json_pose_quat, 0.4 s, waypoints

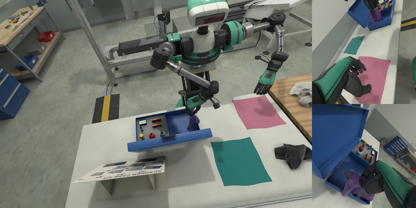R 490 -183 1008, 0 -1 -100, -1 -100 1, 0, tips 15 42 122, 21 56 125, 4 56 125, -12 52 122, -28 54 109. L 382 291 988, 0 0 -100, -71 70 0, 44, tips 15 -17 124, 21 -76 125, 4 -76 125, -12 -77 122, -28 -79 109. Base. Camera 974 -364 1781, -62 -4 -78, 12 98 -14
{"right": {"position": [0.490, -0.183, 1.008], "rotation": [0.006, 1.000, -0.005, 0.002], "gripper": 0.000, "thumb": [0.015, 0.042, 0.122], "index": [0.021, 0.056, 0.125], "middle": [0.004, 0.056, 0.125], "ring": [-0.012, 0.052, 0.122], "little": [-0.028, 0.054, 0.109]}, "left": {"position": [0.382, 0.291, 0.988], "rotation": [0.001, 0.384, -0.923, 0.001], "gripper": 0.044, "thumb": [0.015, -0.017, 0.124], "index": [0.021, -0.076, 0.125], "middle": [0.004, -0.076, 0.125], "ring": [-0.012, -0.077, 0.122], "little": [-0.028, -0.079, 0.109]}, "base": [0.000, 0.000, 0.000]}

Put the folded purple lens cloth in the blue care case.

{"right": {"position": [0.489, -0.204, 1.012], "thumb": [0.017, 0.049, 0.120], "index": [0.020, 0.051, 0.123], "middle": [0.004, 0.054, 0.123], "ring": [-0.012, 0.053, 0.122], "little": [-0.028, 0.055, 0.109]}, "left": {"thumb": [0.015, -0.018, 0.124], "middle": [0.004, -0.077, 0.125]}}
